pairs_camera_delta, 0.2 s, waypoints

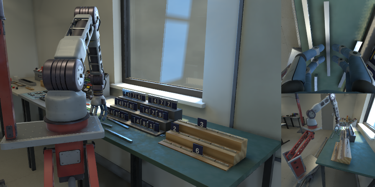R -258 157 1510, 0 98 21, 65 -16 74, 19, tips 19 -17 147, 18 18 147, -18 18 146, -18 -18 146. Base. Camera 516, 0 -98 -22

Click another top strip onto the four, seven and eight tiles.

position x=-1 y=+16 z=+3 grip=+1 thumb thumb_x=+0 thumb_y=+0 thumb_z=+0 index index_x=+0 index_y=-1 index_z=+0 middle middle_x=+0 middle_y=-1 middle_z=+0 ring ring_x=+0 ring_y=+0 ring_z=+0 | base forward=+0 left=+0 turn_left=+0.0
